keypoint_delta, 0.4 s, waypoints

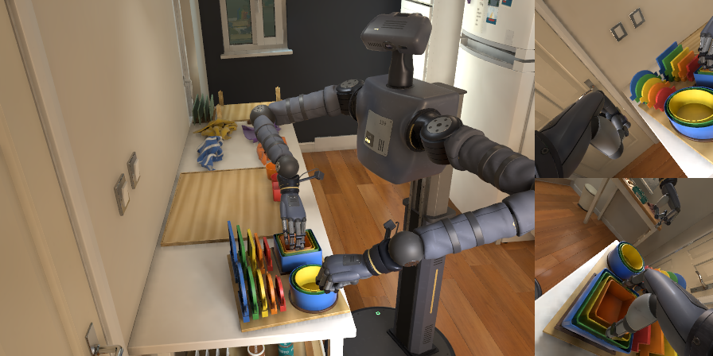R 47 799 1168, -8 99 -6, 18 -4 -98, 86, tips 15 -4 125, 21 94 127, 4 99 126, -13 100 122, -27 94 107. L 105 721 833, -31 94 14, 94 33 -13, 0, tips 21 -44 80, 17 -47 124, 6 -43 75, -10 -40 66, -22 -38 60. Base. Camera 894, -2 45 89, 100 5 0

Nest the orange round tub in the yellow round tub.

R500487501499500504501500495t500499500i500506498m500500500r500500500l499506497 L500500500t500500500i499499500m499500501r500500500l500500500 B500500501
